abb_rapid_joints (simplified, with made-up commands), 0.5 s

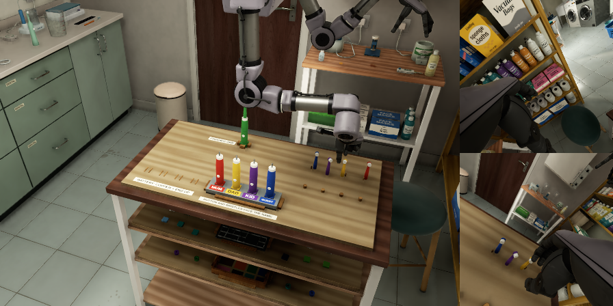R joints -2 3 98 44 -89 -80, 369 -172 150, 0 7 -100, 13 99 7, 32, tips 15 23 125, 22 70 125, 5 70 125, -11 40 66, -27 38 59. L joints 24 2 120 2 -107 1, 520 278 461, 0 0 -100, -100 0 0, 96, tips 15 12 123, 26 -105 124, 5 -106 125, -16 -106 122, -40 -102 103. Torso joints 781. Base. Camera 387 -1355 953, -28 77 -58, 94 34 0
T_ROB_R: MoveAbsJ [-2.3,3.5,97.6,44.0,-89.3,-79.9], v10, fine, tool0;
T_ROB_R: g_MoveTo 32.4;
T_ROB_R: Set_thumb [15.4,22.5,124.6];
T_ROB_R: Set_index [22.5,69.6,125.4];
T_ROB_R: Set_middle [5.0,70.3,125.3];
T_ROB_R: Set_ring [-11.3,40.0,66.1];
T_ROB_R: Set_little [-27.0,37.6,59.3];
T_ROB_L: MoveAbsJ [24.3,2.0,119.8,1.9,-107.0,1.0], v10, fine, tool0;
T_ROB_L: g_MoveTo 96.0;
T_ROB_L: Set_thumb [15.0,12.0,123.1];
T_ROB_L: Set_index [25.9,-105.4,124.4];
T_ROB_L: Set_middle [5.0,-106.2,125.3];
T_ROB_L: Set_ring [-16.1,-106.3,121.7];
T_ROB_L: Set_little [-39.7,-102.0,103.2];
Set_torso [781.4];
Set_base [0.0,0.0,0.0];

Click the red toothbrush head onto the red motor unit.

T_ROB_R: MoveAbsJ [15.2,-6.0,70.7,34.9,-82.9,-87.8], v300, fine, tool0;
T_ROB_R: g_MoveTo 31.2;
T_ROB_R: Set_thumb [14.9,23.5,124.5];
T_ROB_R: Set_index [22.5,69.3,125.3];
T_ROB_R: Set_middle [5.0,68.7,124.9];
T_ROB_R: Set_ring [-11.3,40.5,66.5];
T_ROB_R: Set_little [-27.0,37.6,60.3];
T_ROB_L: MoveAbsJ [24.3,2.0,119.8,2.1,-107.1,1.1], v10, fine, tool0;
Set_base [-0.2,0.0,0.0];
